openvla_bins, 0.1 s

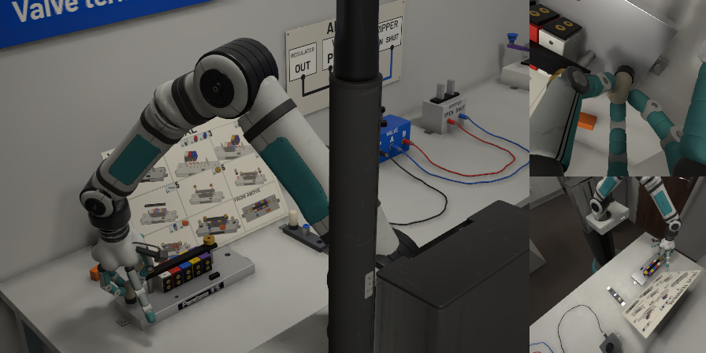R -279 219 1508, 6 75 66, -97 19 -13, 19, tips 0 -17 147, 112 -37 130, 11 14 147, -10 14 148, -112 -37 130. Base. Camera 935, -3 -89 -45

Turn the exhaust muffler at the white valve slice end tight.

128 129 128 129 164 146 3 128 129 128 125 129 130 128 128 128 129 127 127 131 129 130 128 128 128
